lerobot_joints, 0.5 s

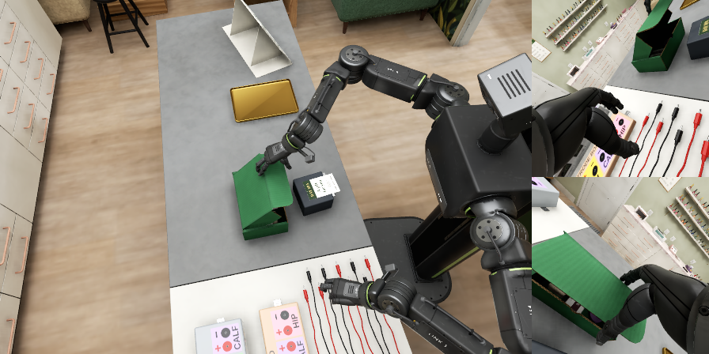R joints 94 38 -94 99 59 -66 60, 598 -103 185, 4 1 -100, 99 16 4, 81, tips 13 -10 103, 20 90 104, 6 90 105, -8 34 55, -18 33 50. L joints 40 89 -41 132 69 -51 29, 441 292 171, 8 -3 -100, -94 34 -9, 60, tips 12 -3 104, 20 -76 105, 5 -75 105, -8 -34 56, -18 -33 50. Torso joints 690. Base. Camera 604 489 1156, 2 -50 -86, -100 3 -4
{"right_j1.pos": 94.1, "right_j2.pos": 37.6, "right_j3.pos": -93.8, "right_j4.pos": 99.2, "right_j5.pos": 59.4, "right_j6.pos": -65.7, "right_j7.pos": 60.3, "right_grip.pos": 100, "right_thumb_x.pos": 12.8, "right_thumb_y.pos": -10.2, "right_thumb_z.pos": 103.3, "right_index_x.pos": 19.7, "right_index_y.pos": 89.7, "right_index_z.pos": 104.1, "right_middle_x.pos": 5.5, "right_middle_y.pos": 90.4, "right_middle_z.pos": 105.0, "right_ring_x.pos": -8.3, "right_ring_y.pos": 33.9, "right_ring_z.pos": 55.5, "right_little_x.pos": -17.5, "right_little_y.pos": 32.7, "right_little_z.pos": 50.0, "left_j1.pos": 39.5, "left_j2.pos": 88.9, "left_j3.pos": -41.2, "left_j4.pos": 131.7, "left_j5.pos": 68.9, "left_j6.pos": -51.0, "left_j7.pos": 29.3, "left_grip.pos": 74, "left_thumb_x.pos": 12.5, "left_thumb_y.pos": -3.3, "left_thumb_z.pos": 104.5, "left_index_x.pos": 19.7, "left_index_y.pos": -75.6, "left_index_z.pos": 105.5, "left_middle_x.pos": 5.3, "left_middle_y.pos": -75.5, "left_middle_z.pos": 105.0, "left_ring_x.pos": -8.3, "left_ring_y.pos": -34.2, "left_ring_z.pos": 55.6, "left_little_x.pos": -17.7, "left_little_y.pos": -32.6, "left_little_z.pos": 49.6, "t1.pos": 689.6, "forward.pos": 0.0, "left.pos": 0.0, "turn_left.pos": 0.0}

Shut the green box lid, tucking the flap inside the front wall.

{"right_j1.pos": 94.9, "right_j2.pos": 36.0, "right_j3.pos": -94.1, "right_j4.pos": 95.6, "right_j5.pos": 68.8, "right_j6.pos": -69.2, "right_j7.pos": 55.3, "right_grip.pos": 100, "right_thumb_x.pos": 12.9, "right_thumb_y.pos": -10.0, "right_thumb_z.pos": 103.0, "right_index_x.pos": 20.5, "right_index_y.pos": 89.5, "right_index_z.pos": 104.1, "right_middle_x.pos": 4.6, "right_middle_y.pos": 89.1, "right_middle_z.pos": 105.1, "right_ring_x.pos": -8.4, "right_ring_y.pos": 33.9, "right_ring_z.pos": 54.9, "right_little_x.pos": -17.2, "right_little_y.pos": 32.7, "right_little_z.pos": 50.0, "left_j1.pos": 39.3, "left_j2.pos": 88.9, "left_j3.pos": -41.5, "left_j4.pos": 131.7, "left_j5.pos": 68.4, "left_j6.pos": -50.6, "left_j7.pos": 29.5, "left_grip.pos": 75, "left_thumb_x.pos": 12.5, "left_thumb_y.pos": -3.2, "left_thumb_z.pos": 104.4, "left_index_x.pos": 19.7, "left_index_y.pos": -75.5, "left_index_z.pos": 105.5, "left_middle_x.pos": 5.2, "left_middle_y.pos": -75.4, "left_middle_z.pos": 104.8, "left_ring_x.pos": -8.3, "left_ring_y.pos": -34.3, "left_ring_z.pos": 55.8, "left_little_x.pos": -17.6, "left_little_y.pos": -32.6, "left_little_z.pos": 49.5, "t1.pos": 692.1, "forward.pos": 0.0, "left.pos": -0.2, "turn_left.pos": 0.0}
